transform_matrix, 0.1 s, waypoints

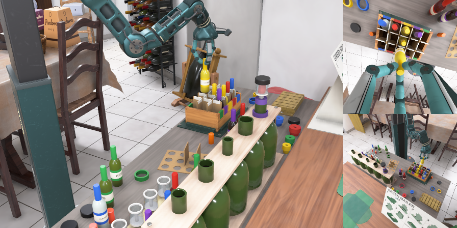R 563 -34 252, 0 0 -100, -95 -30 0, 11, tips 0 -13 152, 12 7 151, -13 7 152. Base. Camera -242 -1294 751, 41 80 -44, 88 -47 -4
matrix: 0.298 -0.955 -0.001 0.563 -0.955 -0.298 0.000 -0.034 0.000 0.001 -1.000 0.252; gripper: 0.011; thumb: 0.000 -0.013 0.152; index: 0.012 0.007 0.151; middle: -0.013 0.007 0.152
base: 0.000 0.000 0.000

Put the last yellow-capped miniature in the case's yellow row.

matrix: 0.291 -0.957 0.001 0.563 -0.957 -0.291 -0.001 -0.034 0.001 -0.001 -1.000 0.229; gripper: 0.012; thumb: 0.000 0.008 0.139; index: -0.015 -0.007 0.132; middle: 0.014 -0.008 0.131
